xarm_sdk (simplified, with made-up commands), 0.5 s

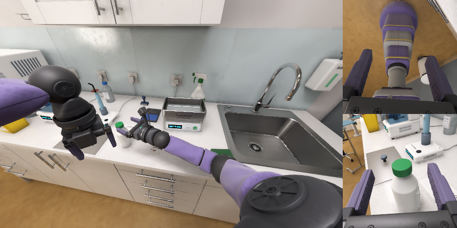R 507 -105 168, 90 45 0, 45 -90 0, 68. L 368 1 242, 0 0 -100, -8 -100 0, 68. Camera 101 -51 500, 65 -46 -60, -58 -82 0
right.set_servo_cartesian([507.3, -105.5, 168.5, 130.4, -89.8, 76.1])
right.set_gripper_position(850)
left.set_servo_cartesian([368.3, 0.9, 242.4, -179.9, -0.1, -4.8])
left.set_gripper_position(850)

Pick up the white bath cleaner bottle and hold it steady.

right.set_servo_cartesian([535.7, -92.2, 122.9, 131.8, -89.8, 74.7])
left.set_servo_cartesian([368.6, 0.6, 242.2, -179.8, -0.1, -4.8])
